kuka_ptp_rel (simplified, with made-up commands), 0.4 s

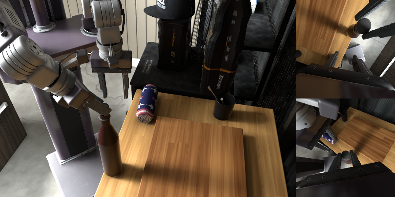R joints -5 41 71 36 72 -103, 508 -3 313, -5 56 -83, 100 8 0, 32. L joints -17 27 95 0 57 163, 435 72 272, 0 0 -100, -56 -83 0, 55. Torso joints 815. Camera 1013 -172 818, -62 39 -68, 53 85 0

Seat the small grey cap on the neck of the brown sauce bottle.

R: PTP_REL {A1 0.04, A2 0.56, A3 0.84, A4 0.28, A5 -1.12, A6 -0.92}
R: GRIP(0.0)
L: PTP_REL {A1 -0.01, A2 -0.04, A3 0.05, A4 0.00, A5 -0.02, A6 0.01}
